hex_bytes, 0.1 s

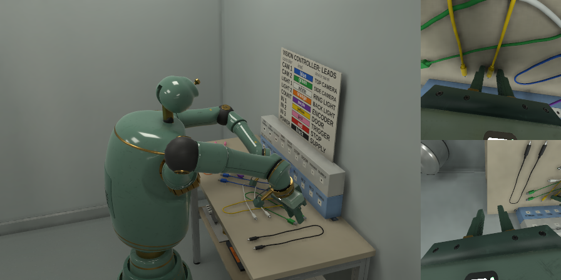R 242 749 1099, 37 90 22, -51 0 86, 31. L 275 951 1550, 42 91 6, -16 1 99, 27. Base. Camera 1766, -1 40 91, 100 3 0

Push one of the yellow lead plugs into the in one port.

800800800800800800B8C800800800800800800FFF800800800
